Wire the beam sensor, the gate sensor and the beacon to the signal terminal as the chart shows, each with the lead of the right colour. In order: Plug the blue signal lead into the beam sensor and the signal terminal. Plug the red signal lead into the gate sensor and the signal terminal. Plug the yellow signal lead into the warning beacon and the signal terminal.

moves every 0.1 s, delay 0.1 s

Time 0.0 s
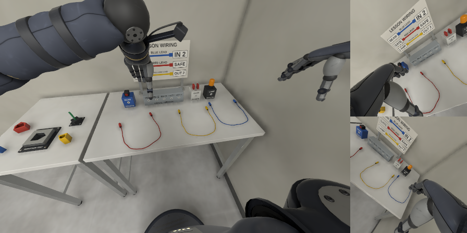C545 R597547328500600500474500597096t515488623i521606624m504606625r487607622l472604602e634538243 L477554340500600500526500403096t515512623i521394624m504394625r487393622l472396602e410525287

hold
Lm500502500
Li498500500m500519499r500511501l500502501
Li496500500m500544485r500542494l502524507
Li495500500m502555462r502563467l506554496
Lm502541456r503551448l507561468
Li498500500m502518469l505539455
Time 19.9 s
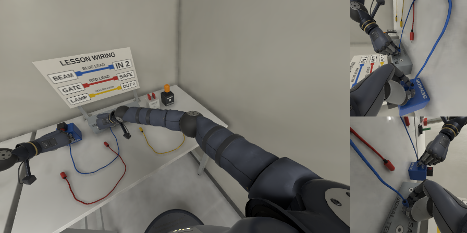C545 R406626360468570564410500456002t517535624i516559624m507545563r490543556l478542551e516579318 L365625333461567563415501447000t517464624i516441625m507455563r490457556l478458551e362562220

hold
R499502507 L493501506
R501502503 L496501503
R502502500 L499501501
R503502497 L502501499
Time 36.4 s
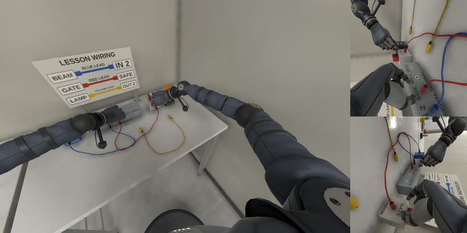C545 R473613392461567563415500447017t515525625i515569625m506543573r490541564l478540558e570576325 L423613360460567563416500446017t515476624i515431625m506457573r490459563l478460557e373567257

Rr500499501l501500501 Lr500500502
Rr500499501l501500501 L499500500l501500501
Lr500500501l501500501
R504500498r500500501l500499501 L506500499l501501501
R511500495 L516501498
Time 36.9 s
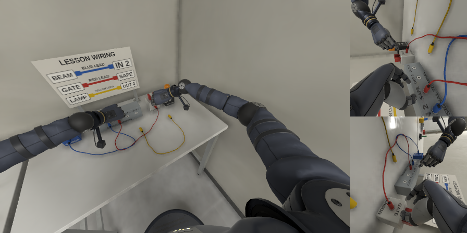C545 R473611391461567563415500447017t515525625i515569625m506543574r490540565l479540559e572575325 L423611359460567562416500446017t515476624i515431625m506457574r490459565l479460559e372566256

R520501493 L528502496
R528503490500500501500 L538503494e512507518
R531506488 L544505493
R532510488 L545509494
R526515490500499500500 L538515495
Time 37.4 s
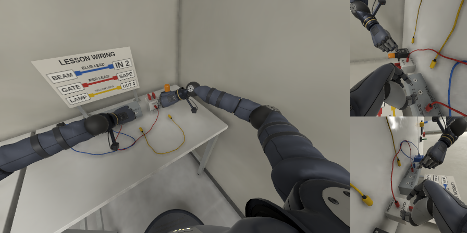C545 R485613386460567563415500447017t515525625i515569625m506543574r490540566l479539560e584576321 L439613357460567562416500446017t515476624i515431625m507457574r490459566l479461560e377570263

R517521494e513507491 L526521498
R509523498 L513522500
R503520500 L504520500
R499513500 L500514500
R499505500
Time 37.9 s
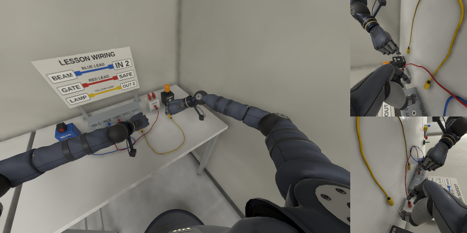C545 R493623383460567562416500446017t515525625i515569625m506543574r490540566l479539560e590581316 L452623356460567562416500446017t515476624i515431625m506457574r490459566l479461560e385579269

hold
hold
hold
R500506500 L499506501500500501500
R500513501500499500500 L499513501
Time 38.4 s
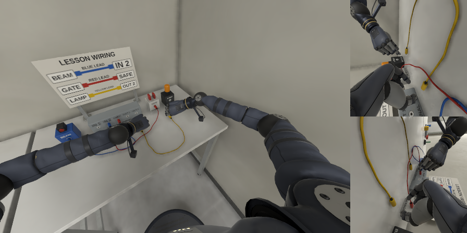C545 R493625383460567563416500446017t515525625i515569625m506543574r490540566l479539560e590582316 L451625356460567562416500446017t515476624i515431625m507457574r490459566l479461560e385580269

R501517501 L500517500
R501517500 L500517500
R500514500 L500514500501500500500
R500511499 L499511500
R500506499 L499506500
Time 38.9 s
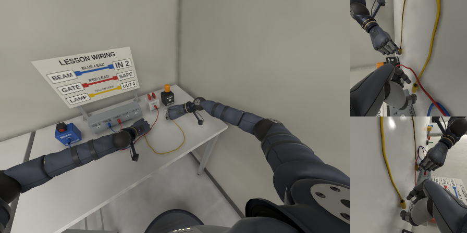C545 R493633384459567562416500445017t515525625i515569625m506543574r490540566l479539560e588586315 L451633356459566563416500446017t515476624i515431625m506457574r490459566l479461560e386585268

R500502500 L500502500
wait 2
R500501500t500505500i500497500 L500501500t500496500i500504500
R500502500i500496500 L500502500i500505500
R500503500t500505500 L500502500t500496500i500505500
R500502500t500505500i500496500 L500502500t499496500i500505500
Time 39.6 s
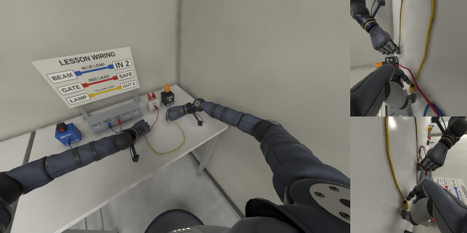C545 R493635384459567562416500445012t516528625i515567625m506543574r490540566l479539560e587588315 L451635356459566563416500446013t515473624i515434626m507457574r490459566l479461560e387586267

Rt500504500i500496500 Lt499496500i500505500
Rt500505500i500496500 Lt500496500i501506500
Rt500505500i500496500 Lt500496500i501506500
Rt500505500i500495500 Lt500496500i501506500
R500501500t501506500i501495500 Lt501497499i501505498
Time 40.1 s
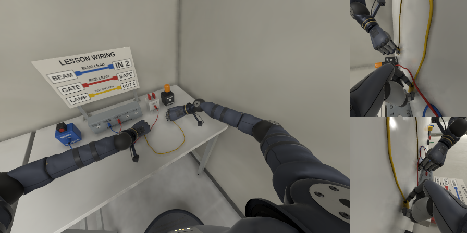C545 R493635384459567562416500445004t514534625i515563625m506543574r490540566l479539560e587588315 L451635357459566563416500446005t515468624i516440626m506456574r490459566l479461560e387587268

Rt501504499i501496499 Lt501491497i501510496m500500498r500500498l500499498
Rt502511496i502490496m500500498r500500498l500501498 Lm500500497r500500497l501500497
Rt502517493i503484493m500500497r500500497l501500497 L500501500t501492498i501507498m500500497
R501500500i503483493m500500497l501501497 L500499500m500500497r500500497l501500497
R501491500t502517494i503482494m500500497r500500497l501501497e503491503 L500491500m500500497r500500497
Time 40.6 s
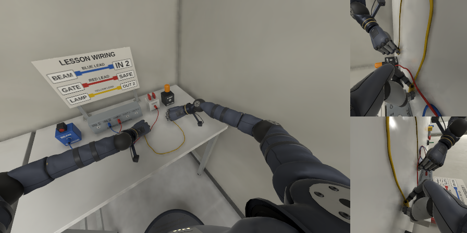C545 R493635384459567562416500445001t515537624i516561625m506543572r490540564l479539558e587588315 L451635357459566563416500446003t515467624i516442625m507456571r490459563l479461557e387587268

R500480501t502514495i502486495m500500497r500500497 L500479500m500500497l500500498
R500468501t501509497i501491497m500500497r500500497l500500498 L500467500500499500500m500500497r500500497l500500498e495480506
R502463502500500499500t501507498i501492498m500500497r500500497l500500498 L500463501499499500500e495476508
R514474517m500500497l500500498 L502474509i501508497m500500497r500499497l500499498e500483509
R525492532i501492498m500500497r500501497l500501498 L502491518i501507498m500500497e506493510
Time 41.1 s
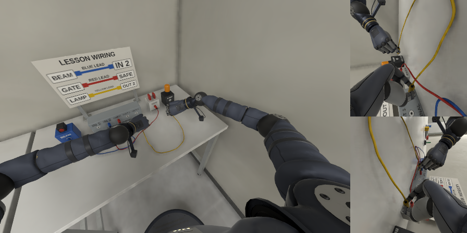C545 R494623384460567562416500445001t515536624i516561625m506544568r490540560l479540554e590580317 L451623357459567562416500445003t515467624i516442626m507456567r491460559l479461554e385579270

R522504540499501500500m500500497l500501498 L498505525500501500500l500499499e509499510
R511511539m500501498 L493511528m500499498r499499499l500499499e507499508
R498511532t501510497i501491497m500501498r499501499l500501499 L487512526i501508497
R489510524t501512496i501489496 L485509523t501490497i502510496r499499499l500499499
R487506518t502513496i502487496 L488506518t501489496i502512496r500499499
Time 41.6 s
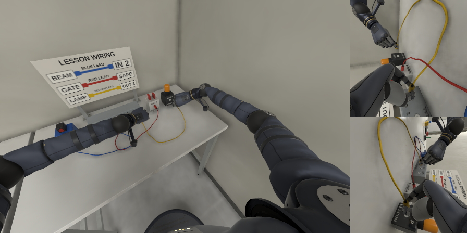C545 R502624403460568562416500446002t515536624i516561625m507544564r490541557l478541552e579581321 L449624369459567562416499446004t515467624i516442626m507455564r490458557l479459552e389577274

R491503514501501500500t502515495i503486496r500501499l500500499 L491503513t500493498i501507498
R496501507t501513495i502488496 L496501507
Rt501508498i501493498r500501499
R500500500
R500500500
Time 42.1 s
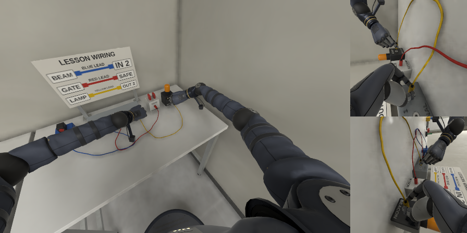C545 R498626409460567562416500446002t515536624i516561625m507545563r490543556l478542551e568581324 L445626376460567562416499446004t515467624i516442625m507455563r490458556l478458551e390577276

Rl501500501
hold
hold
R500499502 L499500502
R499499504 L498500505
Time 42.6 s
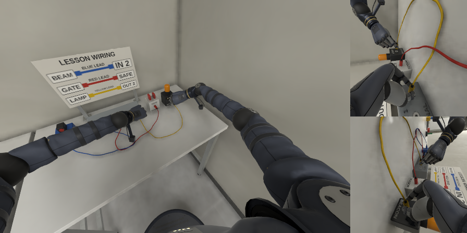C545 R498626409461567563416500446002t515536625i516561626m507545563r490543556l478542551e568581324 L445626376460567562416500446004t515467624i516442625m507455563r490458556l478458551e390577276

R497499505 L498500505
R497499505 L497500504
R497499505 L496500504
R497499503 L497500504
Ri501492497
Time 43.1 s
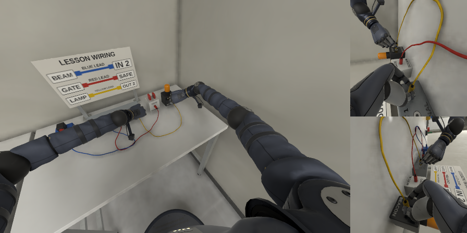C545 R496626412460567563416500446002t515536625i516561626m507545563r490543556l478542551e563580325 L443626378460567562416500446004t515467624i516442625m507455563r490458556l478458551e391576277

Rt501510497i501490497 Lt501491497i501508497
Rt501508498i501492498 Lt501490497i502510497
Rt501509497 L499500501t501488496i502511496
Rt500511497i501490497 Lt501485496i502514495
R499501503t501517494i502483494m500500501r500500501 L498500503t502477491i504522490
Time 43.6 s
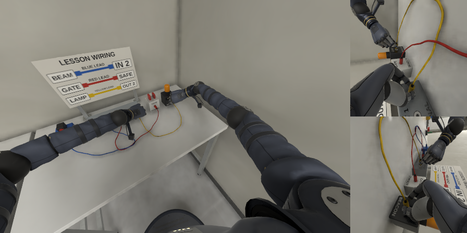C545 R496626412460567563416500446002t516536625i516561626m507545563r490543556l478542551e562580326 L443626379460567563416500446003t515467624i516442625m507455563r490458556l478458551e391576277

R498501506t502518493i503481493 L496500505t503471487i505528486
R496500508t502521491i504478491m500501500r500500499 L494500506i506528486
R496500510t502524490i504475489r500500499 L492501507i506529485
R496500511t502526488i505472487l500500499 L491501509500500500500m500500499
R495501511t502528487i503470485 L490501510
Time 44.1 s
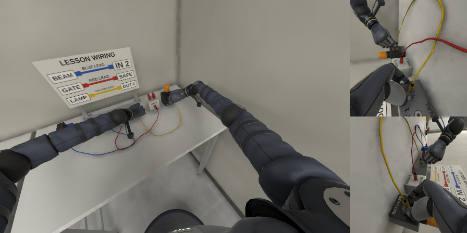C545 R495626415460567562416500446000t516538624i520561626m507545563r490543556l478542552e555578328 L442626381460567563415500447002t517465623i516442625m507455563r490458556l478458551e391576279

R495501510 L489501511
R496501508t503528487e467484501 L489502510
Re472486500 L490502509
R496501507
Lt500472488
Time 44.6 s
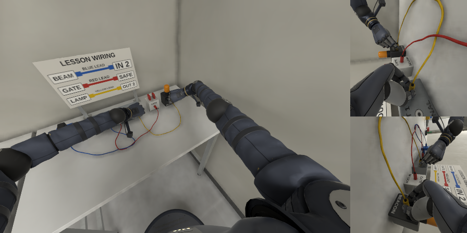C545 R494626416460568562416500446000t517539623i517562626m507545563r490543556l478542551e541572329 L441626382461567563415500447002t518465623i516442625m507455563r490458556l478458551e391575280

hold
Rt502526488i504470487 Lt499474489i505528487
R497501508t501523490i503473489m500500499e520509501 L491502507t498476491i504525489r500499499
R498501505t501521491i503475490e543518500 L492502505t498478492i504523490
R499502501t499519492i504476491e537514499 L493502505t498480492i503523490
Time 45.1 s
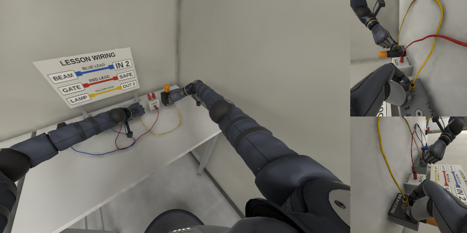C545 R495625417460568562416500446000t518540623i515563626m507545563r490543556l478542551e544573329 L441625382461567563415500447002t517465624i517442626m507455563r490457556l478458551e391575280

Rt499518492i504477491e512505499 Lt498482493i503522491
Rt500517493i504478492 Li503521491
Lt498483494
Rt500515495i503482494 Lt499485495i503518493
Rt500506498i501492498 L493501506t499494498i500508498
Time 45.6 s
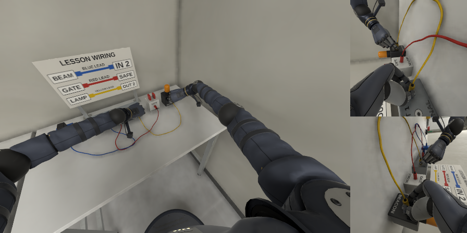C545 R495626415460567562416500446000t518539623i516563626m507545562r490543556l478542551e553577328 L441626381461567563415500447002t516465624i517442626m507455562r490457556l478458551e391575279

R498501503t500499500i499500500 Lt500500499i499499500
Rt500498500i500502500 L493500506t500501500i500498500
R499500503t500497500i500503500 L495501504t500503500i500498499
Rt500496500i500504500 L495500503t499504500i499496500
R499500501t499490500i500507499m500499504r500500503l500499503 Lt499509500i499490500m500501504r500502504l500501502
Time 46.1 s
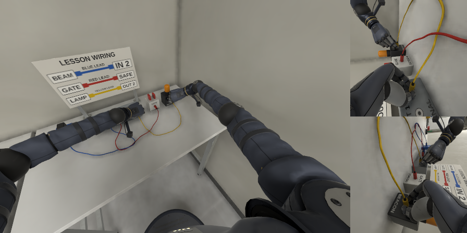C545 R495625416460567563416500446005t518536624i515566626m507545562r490543556l478542551e553576327 L441626382461567563415500447005t517467624i516440625m507455562r490457556l478458551e391575278

R499495499t498490500i499507499m500499506r500499504 L497495501t499511501i499489500l500502505
R502490496r500498507l501498506 L499489498t498511501i498488500m500501508r500502507l500501504
R506483492i499500500m500500506l500499504 L503481494t497508501i498491501
R508475488t499498500i500497500m500500506r500500503l500500503 L508475489t498503501m499500507r500501506l501501504
R511470483m500499505r500500502l500500502 L512470483t500493500i501503500
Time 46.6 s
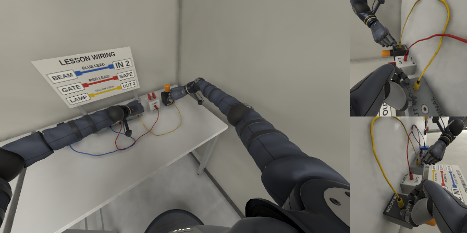C545 R497619413461567563415500447017t516526624i514572625m507544570r490541563l478540557e562577326 L442620379460567562416500446024t515480624i514427625m507456571r490459563l478460556e390572277

R513468479r500500502 L514468479t501495500i501502500
R514470478 L514470479t501493499i501505499m500500501e494484498
R513475479i500499500r500500502l501500501 L513475480t501489497i501511498m500500498r500500498l500499499
R511481483 L511481483t500499500i500501500m500500501r499500500l500500501
R508485487e518493494 L509486486t500495499i500505499m500500499r500500499l500500499
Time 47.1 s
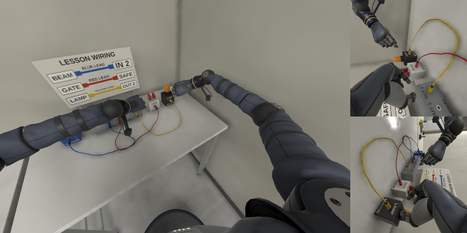C545 R504604402461567563415501447017t516525624i515570625m507543574r490541566l479540559e583573322 L449604369460567563416500446009t516469623i516434624m506457573r490460565l479461559e386565276

R505491492l500499501e511493497 L505492492t499506501i499497501m500500502r500500501l500500501
L502498497m500500501
hold
hold
L500500500
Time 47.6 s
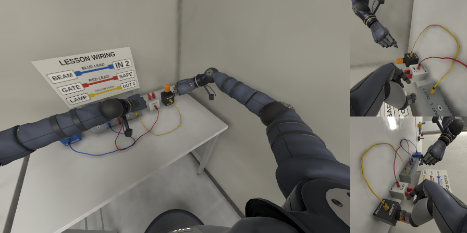C545 R505601399461567563415500447017t516525624i515569625m507543574r490541566l479539560e589571320 L451601365460567563416500446015t515474624i515431625m506457574r490460566l478461559e386564275

hold
hold
hold
hold
hold
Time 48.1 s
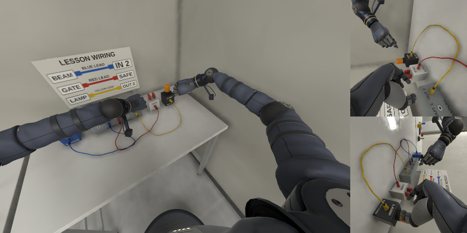C545 R505601399461567563416500446017t516525624i515569625m507543574r490541566l479539560e589571320 L451601365460567562416500446016t515474624i515431625m506457574r490460566l478461560e386564275

hold
hold
hold
hold
hold
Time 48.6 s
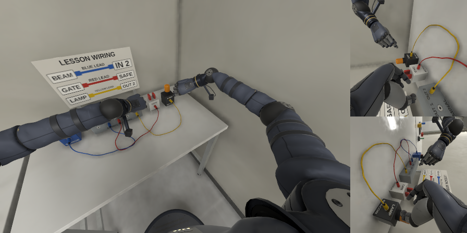C545 R505601399461567563416500446017t516525624i515569625m507543574r490541566l479539560e589571320 L451601365460567562416500446016t515475624i515431625m506457574r490460566l478461560e386564275

done
